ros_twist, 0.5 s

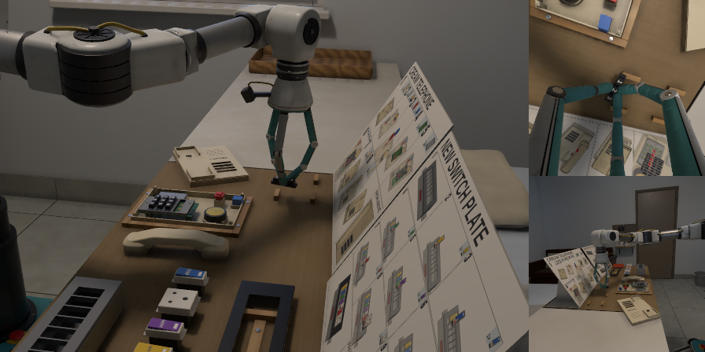R 700 5 836, -2 0 -100, 21 98 0, 6, tips 0 -13 199, 6 5 199, -5 4 199. Camera 809 -1050 1295, -13 91 -40, 99 15 2

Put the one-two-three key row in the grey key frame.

twist: {linear: {x: -0.235, y: -0.145, z: 0.005}, angular: {x: -0.21, y: 0.24, z: -1.77}}
gripper: {position: 0.000}
thumb: {thumb_x: 0.000, thumb_y: 0.000, thumb_z: 0.000}
index: {index_x: 0.000, index_y: 0.000, index_z: 0.000}
middle: {middle_x: 0.000, middle_y: -0.003, middle_z: 0.000}
